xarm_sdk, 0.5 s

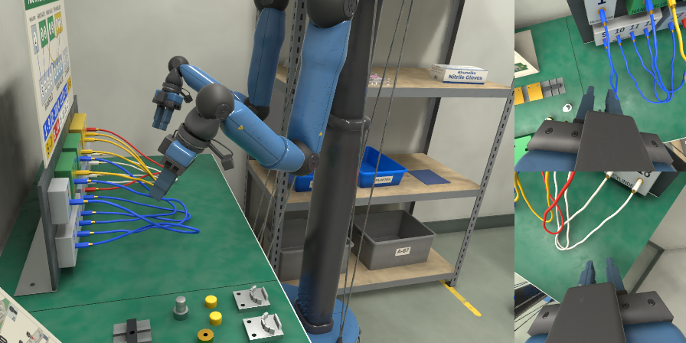R 422 -334 148, 34 30 -89, 67 -74 0, 24. L 472 328 214, 48 -11 -87, -39 -91 -10, 24. Base. Camera 528 1146 613, -29 -87 -39, -96 28 7
right.set_servo_cartesian([422.3, -333.6, 147.5, 179.9, -26.9, 42.1])
right.set_gripper_position(213)
left.set_servo_cartesian([472.4, 328.3, 214.2, -173.3, -28.9, -26.5])
left.set_gripper_position(213)
base.move(0.0, 0.0, 0.0)

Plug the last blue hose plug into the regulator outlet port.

right.set_servo_cartesian([422.0, -333.7, 147.6, 179.7, -27.0, 42.2])
left.set_servo_cartesian([386.0, 334.2, 210.3, -168.3, -31.6, -46.8])
base.move(-0.1, -0.1, 0.0)
